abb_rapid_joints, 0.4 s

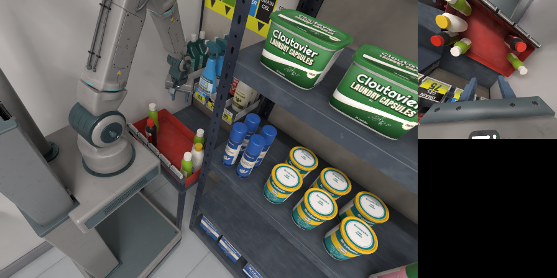R joints -1 22 7 131 7 16 -31, 465 70 352, 18 10 -98, -52 85 0, 48. Torso joints 598. Base. Camera -127 -469 1000, 58 34 -75, 63 -77 14
MoveAbsJ [-1.1,22.1,7.1,131.4,7.2,15.7,-30.7], vmax, fine, tool0;
g_MoveTo 48.5;
Set_torso [598.5];
Set_base [0.0,0.0,0.0];

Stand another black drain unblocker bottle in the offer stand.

MoveAbsJ [-18.7,31.7,1.6,136.7,8.1,3.3,-19.3], vmax, fine, tool0;
